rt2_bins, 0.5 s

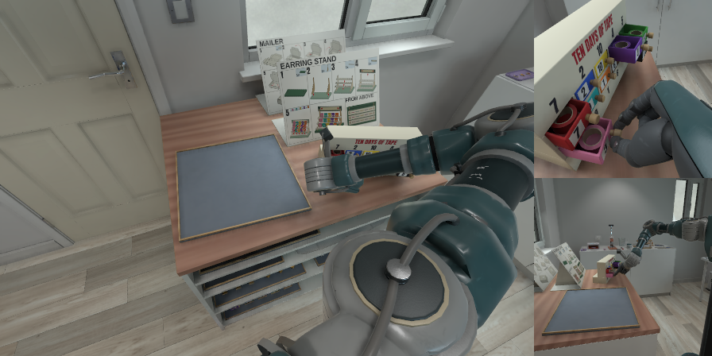R 246 -598 884, 39 -51 -77, -79 -62 0, 0, tips 15 37 124, 19 58 126, 7 45 63, -10 43 56, -22 42 51. Base. Head -50 48. Camera 100 -66 1421, 43 -51 -74, -77 -64 0

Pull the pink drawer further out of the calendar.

0 129 127 128 128 128 128 255 129 127 128 128 129 128 128 128 128 128 128 128 128 128 128 128 128 128 128 128
